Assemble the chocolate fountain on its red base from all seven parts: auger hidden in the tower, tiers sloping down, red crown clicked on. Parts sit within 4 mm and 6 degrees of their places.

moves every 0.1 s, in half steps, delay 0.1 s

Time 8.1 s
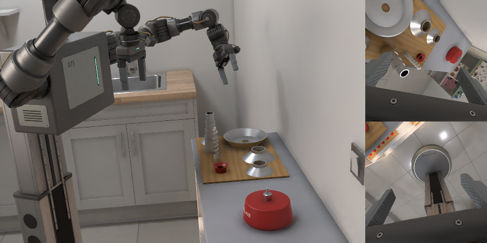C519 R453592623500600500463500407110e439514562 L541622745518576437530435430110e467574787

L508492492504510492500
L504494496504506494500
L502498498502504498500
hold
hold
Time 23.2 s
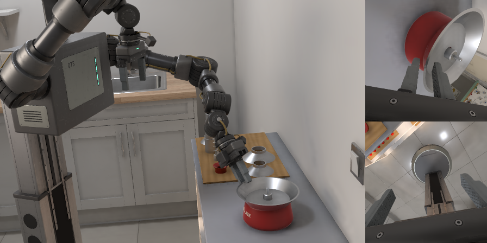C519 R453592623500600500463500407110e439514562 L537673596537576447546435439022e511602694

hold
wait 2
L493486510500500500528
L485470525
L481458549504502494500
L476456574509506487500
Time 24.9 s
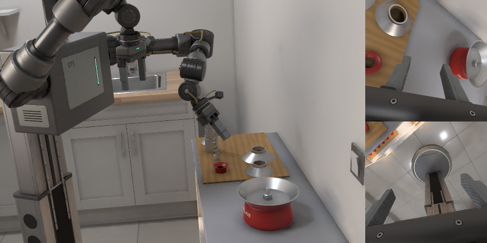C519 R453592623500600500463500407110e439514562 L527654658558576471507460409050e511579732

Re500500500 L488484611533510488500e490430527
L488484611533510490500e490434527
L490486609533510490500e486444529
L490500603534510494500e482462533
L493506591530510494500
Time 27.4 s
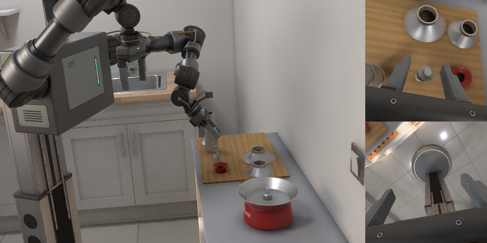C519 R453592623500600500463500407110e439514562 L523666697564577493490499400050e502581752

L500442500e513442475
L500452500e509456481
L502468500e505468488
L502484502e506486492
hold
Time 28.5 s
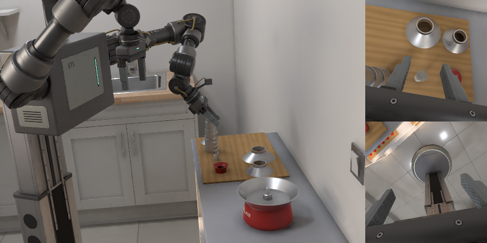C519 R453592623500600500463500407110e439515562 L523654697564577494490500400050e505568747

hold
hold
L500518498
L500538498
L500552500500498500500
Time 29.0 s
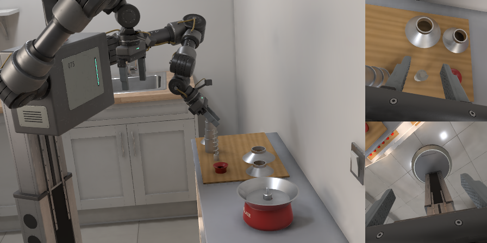C519 R453592622500600500463500407110e439515562 L522657696564577493490500400050e505572747

L500558502
L500546500
L498530500
L498514498
hold
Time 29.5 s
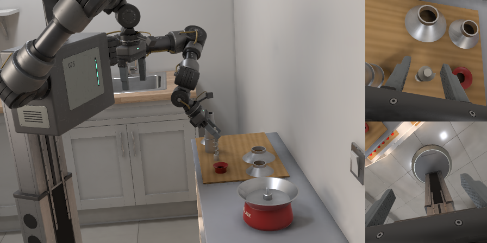C519 R453592623500600500463500407110e439515562 L523669697564577494491500400050e503582750

hold
hold
L500500500500500500460
hold
hold
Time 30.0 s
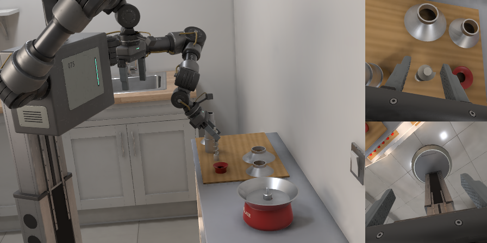C519 R453592623500600500463500407110e439515562 L523669697564577494491500400042e503582750

hold
hold
hold
L500496500
L500478500
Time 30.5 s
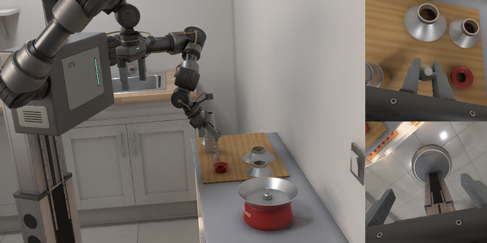C519 R453592623500600500463500407110e439515562 L523669697564577494491500400020e503582750

L498458500
L498444500
L502438496e510438473
L505444482502504500500e510442469
L510452463502508500500e512456465
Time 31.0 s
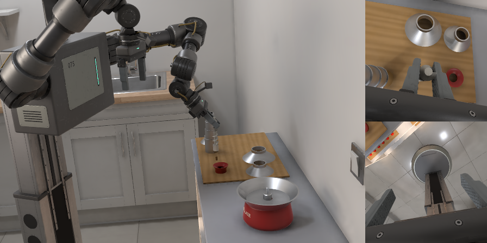C519 R453592623500600500463500407110e439514562 L523657696564577493490499400020e505572747

L518462435500514500500e515464455
L527468408500520500500
L530474392500524500500
L529476386500524500500
L528480388498524500500
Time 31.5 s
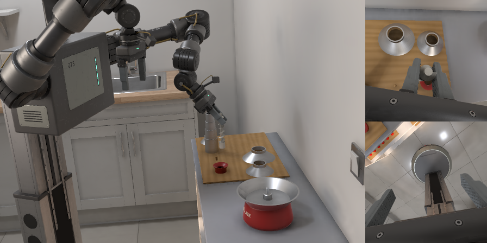C519 R453592623500600500463500407110e439514562 L529648674562577484475501403020e509563734

L527482386498524500500
L527484388498524500500e513500445
L527486388500526498500e511502447
L528484390500526498500e509504447
L528484388498524500500e507504448
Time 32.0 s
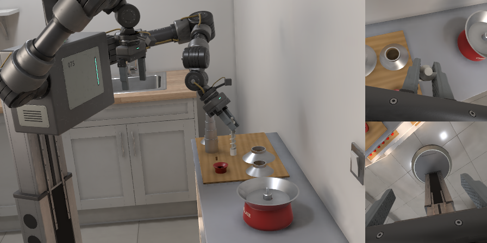C519 R453592623500600500463500407110e439514562 L537643641556577469451501413020e513563717

L528484388498524500500e506504440
L528484390498524500500e504504440
L528486390498524500500
L530486390500524500500
L530488392500524498500
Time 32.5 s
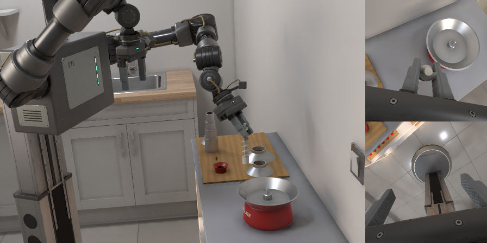C519 R453592623500600500463500407110e439514562 L543639614548577458435500424020e514564703

L528490392498522498500
L526496396498520498500
L524498402500518500500
L523506416500514500500
L520512431498510498500
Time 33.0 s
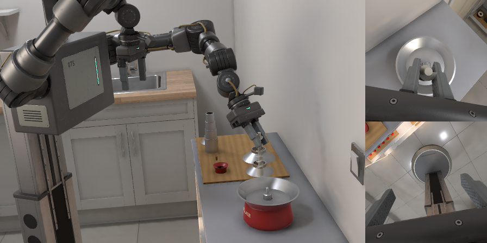C519 R453592622500600500463500407110e439514562 L551638584539577450421500439020e510568677

L515514453
L508514473500502500500
L505508490
L502502498
hold
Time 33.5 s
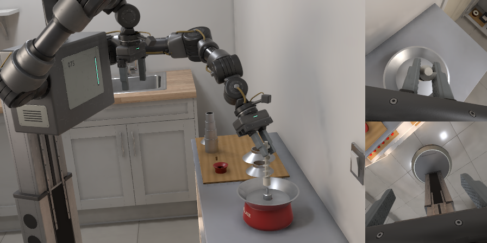C519 R453592623500600500463500407110e439514562 L553641577538577448419500441020e508571670

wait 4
L502500502
hold
hold
hold
L500506500
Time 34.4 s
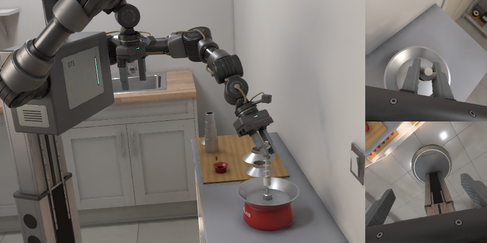C519 R453592623500600500463500407110e439514562 L553641577538577448419500441020e508571670

L500514500
L500516500500500498500
L500514502
L498518502
L500520502
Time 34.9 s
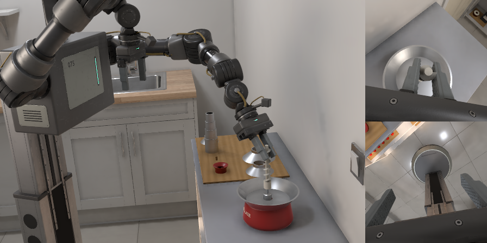C519 R453592622500600500463500407110e439514562 L553645577538576448419500441020e508574670

L500520500
L500516500
L500510500
hold
hold
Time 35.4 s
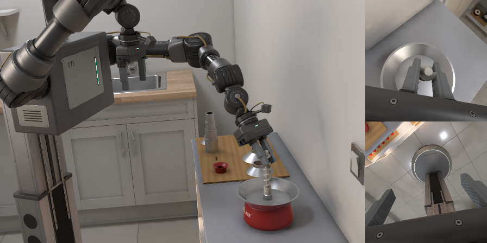C519 R453592622500600500463500407110e439514562 L553648577538576448419500441020e508576669

L500500500500500500518
hold
hold
hold
hold
hold
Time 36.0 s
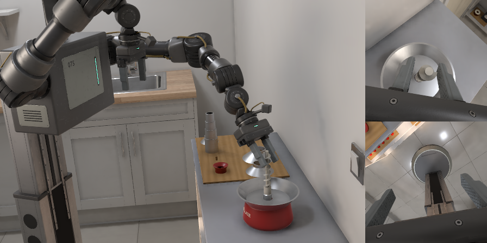C519 R453592623500600500463500407110e439514562 L553648577538576448419500441038e508576669

hold
hold
L498498500
hold
L500498500
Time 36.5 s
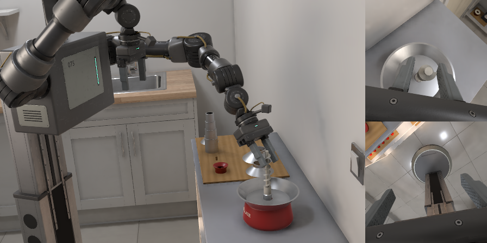C519 R453592623500600500463500407110e439514562 L553648577538576448419500441038e508576669

hold
hold
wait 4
L489490513500500500525
L478480529e512470537
L469470554500498500500e518460561
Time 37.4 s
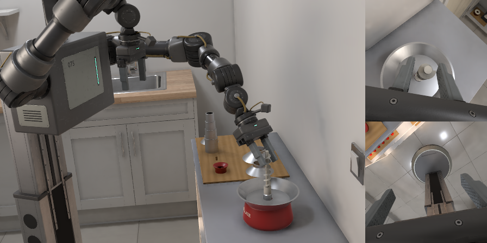C519 R453592622500600500463500407110e439514562 L551647578538576448419500441038e509573673

L462466572
L461470588500498500500
L466476598500498500500
L468484604500496502500
L472490606502496502500
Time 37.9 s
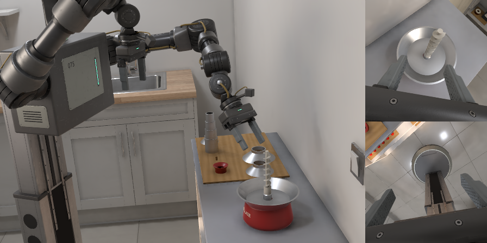C519 R453592623500600500463500407110e439515562 L543640597540576449421501439063e513566692

L474494606502496502500
L476498608500496502500
L478500607500494500500e488490603
L478500609
L478500607500496500500
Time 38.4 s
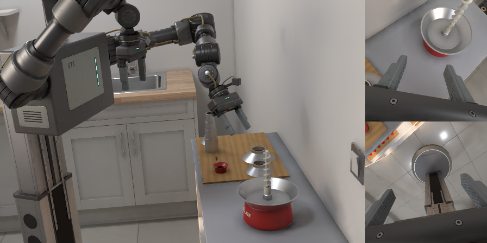C519 R453592623500600500463500407110e439514561 L536638629542576451424500436063e512563724

L478500607500494502500
L478500607
L478500607502496500500
L478500609502494500500
L478500607500494500500e438510602
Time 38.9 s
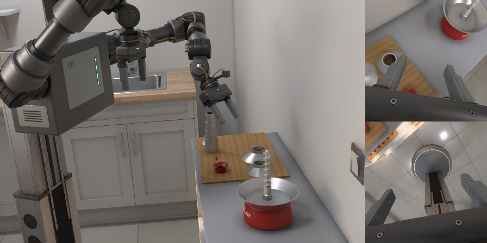C519 R453592623500600500463500407110e439514561 L531638655543576452426500433063e504565748

L478500605500496500500
L478498605500496500500
L478500605500496502500
L478500605500496500500
L478500605500494500500
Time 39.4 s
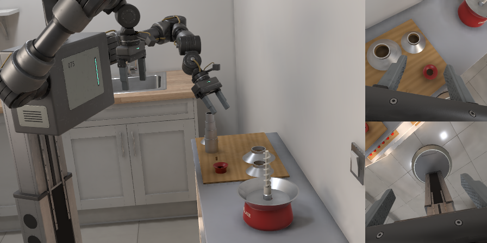C519 R453592623500600500463500407110e439514561 L525638684545576454429500430063e483571776

L478502601
L480508599502496500500
L481514593502494500500
L484520577
L488524561e433528520
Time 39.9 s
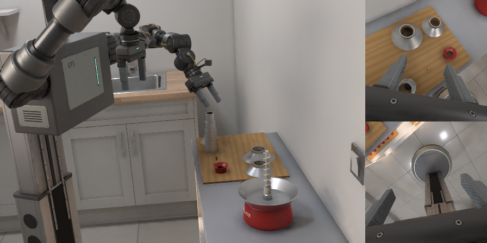C519 R453592623500600500463500407110e439514561 L519639711548576457432500426063e454580793

L494526538500498500500
L497524516
L498516506
hold
hold
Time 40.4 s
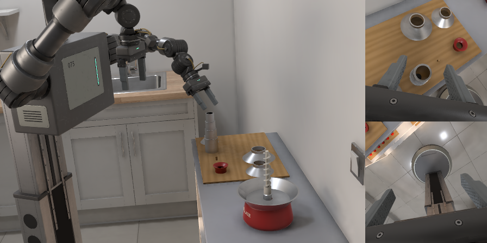C519 R453592623500600500463500407110e439514562 L517645720548576457433500426063e443584796

L500498498
L500502498
L500518498
L500536500500500502500
L500548500
L500552500
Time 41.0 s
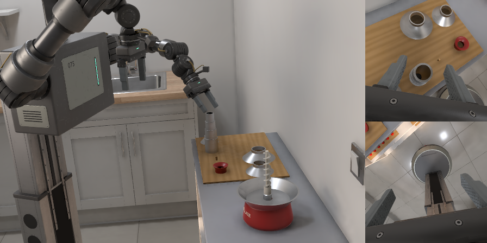C519 R453592623500600500463500407110e439514562 L517650720547577457433500426063e445584796

L500542500
L500530500
L498514500
L498504500
hold
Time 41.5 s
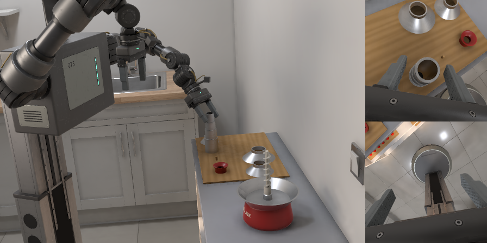C519 R453592623500600500463500407110e439514562 L518659720547577457433500426063e447584796

hold
L500500500500500500460
hold
hold
hold
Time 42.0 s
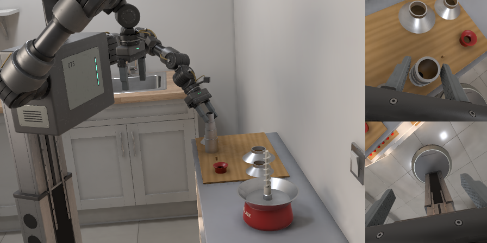C519 R453592623500600500463500407110e439514562 L517659720548577457433500426043e447584796

hold
hold
L500488498
L500470498
L500448498
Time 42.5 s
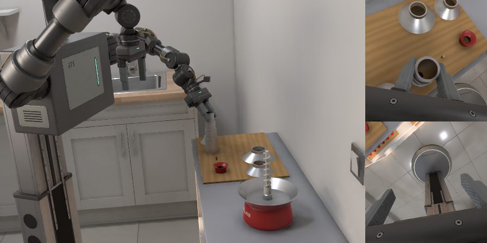C519 R453592623500600500463500407110e439514562 L518656720547577457433500426034e446584796

L498432500
L500430496
L503438488
L510444465
L516448437500502500500
